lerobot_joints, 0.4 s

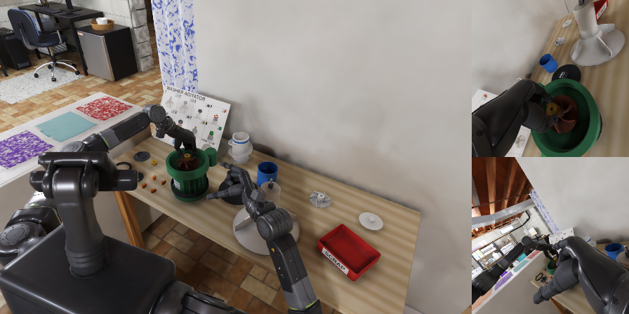R joints 36 43 -9 132 -102 44 -116, 435 -88 346, 0 98 -20, 96 6 28, 72, tips 15 -12 123, 15 106 124, 6 44 74, -10 40 67, -21 39 60. L joints 98 28 -77 55 101 -69 -33, 675 157 197, 0 1 -100, -55 84 1, 8, tips 13 -30 124, 18 -64 125, 6 -44 70, -10 -40 62, -21 -39 56. Torso joints 191. Base. Camera -159 -366 928, 75 28 -61, 36 -93 2
{"right_j1.pos": 35.7, "right_j2.pos": 43.3, "right_j3.pos": -9.3, "right_j4.pos": 132.5, "right_j5.pos": -102.4, "right_j6.pos": 43.7, "right_j7.pos": -115.7, "right_grip.pos": 75, "right_thumb_x.pos": 15.1, "right_thumb_y.pos": -12.3, "right_thumb_z.pos": 123.0, "right_index_x.pos": 15.3, "right_index_y.pos": 105.6, "right_index_z.pos": 123.8, "right_middle_x.pos": 6.0, "right_middle_y.pos": 43.8, "right_middle_z.pos": 74.3, "right_ring_x.pos": -10.0, "right_ring_y.pos": 40.0, "right_ring_z.pos": 66.6, "right_little_x.pos": -21.0, "right_little_y.pos": 38.7, "right_little_z.pos": 59.7, "left_j1.pos": 98.2, "left_j2.pos": 28.4, "left_j3.pos": -77.1, "left_j4.pos": 54.7, "left_j5.pos": 101.4, "left_j6.pos": -68.8, "left_j7.pos": -33.2, "left_grip.pos": 9, "left_thumb_x.pos": 13.5, "left_thumb_y.pos": -30.4, "left_thumb_z.pos": 123.9, "left_index_x.pos": 17.6, "left_index_y.pos": -63.9, "left_index_z.pos": 125.3, "left_middle_x.pos": 6.3, "left_middle_y.pos": -43.7, "left_middle_z.pos": 69.6, "left_ring_x.pos": -9.5, "left_ring_y.pos": -40.3, "left_ring_z.pos": 61.9, "left_little_x.pos": -20.6, "left_little_y.pos": -39.3, "left_little_z.pos": 56.0, "t1.pos": 190.7, "forward.pos": 0.0, "left.pos": 0.0, "turn_left.pos": 0.0}

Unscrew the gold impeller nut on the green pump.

{"right_j1.pos": 35.9, "right_j2.pos": 43.3, "right_j3.pos": -9.3, "right_j4.pos": 132.4, "right_j5.pos": -102.4, "right_j6.pos": 43.8, "right_j7.pos": -115.6, "right_grip.pos": 75, "right_thumb_x.pos": 14.9, "right_thumb_y.pos": -12.0, "right_thumb_z.pos": 123.1, "right_index_x.pos": 15.6, "right_index_y.pos": 105.7, "right_index_z.pos": 124.2, "right_middle_x.pos": 6.0, "right_middle_y.pos": 43.8, "right_middle_z.pos": 74.2, "right_ring_x.pos": -10.1, "right_ring_y.pos": 40.2, "right_ring_z.pos": 66.4, "right_little_x.pos": -20.7, "right_little_y.pos": 38.6, "right_little_z.pos": 59.8, "left_j1.pos": 104.2, "left_j2.pos": 32.8, "left_j3.pos": -89.4, "left_j4.pos": 74.6, "left_j5.pos": 75.4, "left_j6.pos": -62.1, "left_j7.pos": 30.8, "left_grip.pos": 0, "left_thumb_x.pos": 19.7, "left_thumb_y.pos": -54.4, "left_thumb_z.pos": 115.3, "left_index_x.pos": 19.4, "left_index_y.pos": -40.6, "left_index_z.pos": 115.8, "left_middle_x.pos": 6.3, "left_middle_y.pos": -43.7, "left_middle_z.pos": 64.7, "left_ring_x.pos": -9.5, "left_ring_y.pos": -40.7, "left_ring_z.pos": 57.7, "left_little_x.pos": -20.6, "left_little_y.pos": -39.4, "left_little_z.pos": 53.2, "t1.pos": 190.0, "forward.pos": 0.0, "left.pos": 0.0, "turn_left.pos": 0.0}
